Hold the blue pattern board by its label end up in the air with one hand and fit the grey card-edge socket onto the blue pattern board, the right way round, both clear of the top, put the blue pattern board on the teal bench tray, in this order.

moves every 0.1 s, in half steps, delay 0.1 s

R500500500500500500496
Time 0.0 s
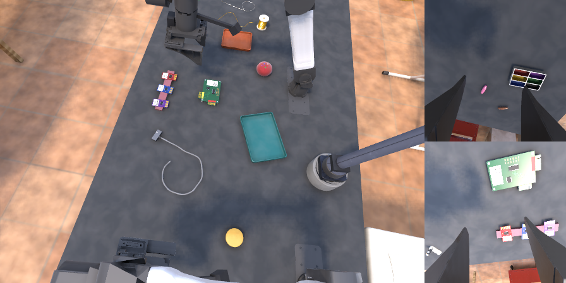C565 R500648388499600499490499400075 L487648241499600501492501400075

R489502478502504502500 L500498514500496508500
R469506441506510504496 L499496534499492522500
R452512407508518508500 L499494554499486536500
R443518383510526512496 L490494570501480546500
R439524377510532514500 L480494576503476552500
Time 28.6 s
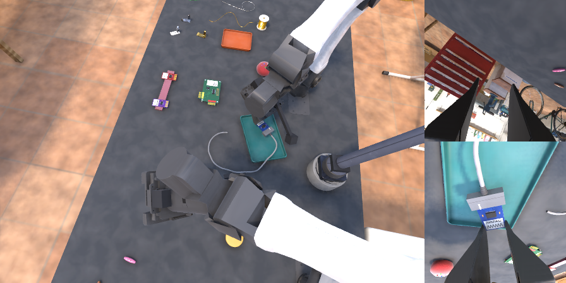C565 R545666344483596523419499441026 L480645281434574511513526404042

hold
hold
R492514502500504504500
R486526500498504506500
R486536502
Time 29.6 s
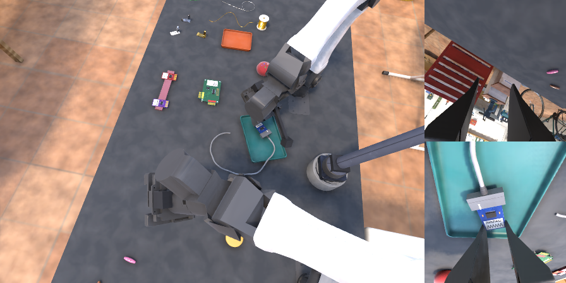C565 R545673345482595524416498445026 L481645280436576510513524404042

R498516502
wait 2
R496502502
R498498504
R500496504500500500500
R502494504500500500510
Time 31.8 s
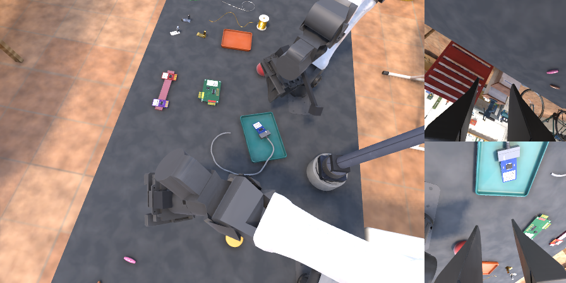C565 R555651355473595515417485446043 L481645280436576511513524404042

hold
hold
hold
hold
hold
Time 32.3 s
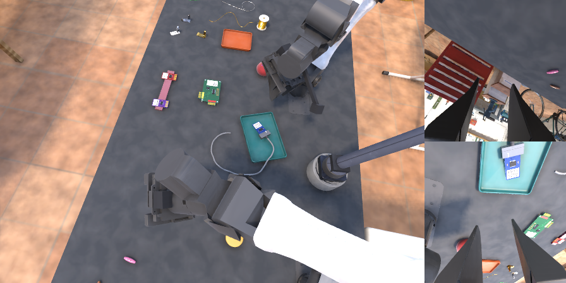C565 R555651356474595516417486446043 L481645280436576511513524404042

hold
hold
hold
hold
hold
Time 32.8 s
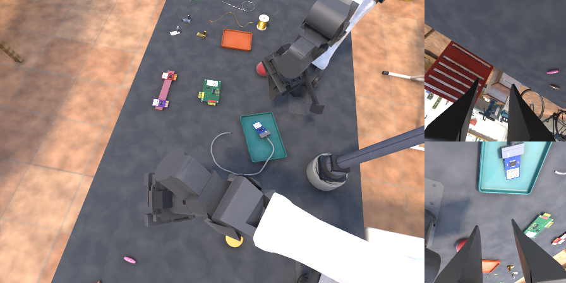C565 R555651356474595516417486446043 L481645280436576511513524404042

done
